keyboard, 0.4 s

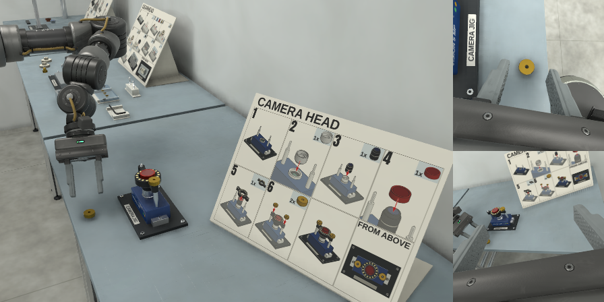R -317 241 428, 70 30 65, 67 6 -74, 110. L -317 535 858, 17 77 -62, -97 0 -26, 49. Camera 1414, 0 45 89, 100 0 0

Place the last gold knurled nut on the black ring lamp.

L> d5 f30 s17
